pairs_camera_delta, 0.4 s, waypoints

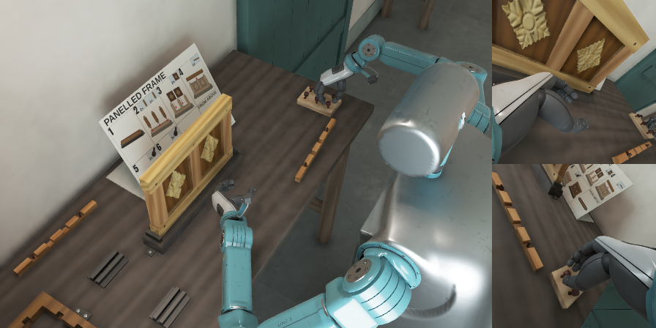R 266 -206 1745, 0 65 76, -100 -3 2, 20, tips 15 30 125, 23 65 125, 6 65 125. L -14 63 1472, 51 -41 76, 86 22 -46, 48, tips 15 -15 124, 21 -78 125, 5 -78 125. Base. Camera 1239, 0 -65 -76

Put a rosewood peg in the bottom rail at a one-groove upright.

R: position x=+0 y=+7 z=+8 rotation rx=+0.1 ry=-0.2 rz=-0.1 grip=-8 thumb thumb_x=+0 thumb_y=+4 thumb_z=+0 index index_x=+0 index_y=-2 index_z=+0 middle middle_x=+0 middle_y=-4 middle_z=+0 | L: position x=+0 y=+0 z=+0 grip=+1 thumb thumb_x=+0 thumb_y=+0 thumb_z=+0 index index_x=+0 index_y=+0 index_z=+0 middle middle_x=+0 middle_y=+0 middle_z=+0
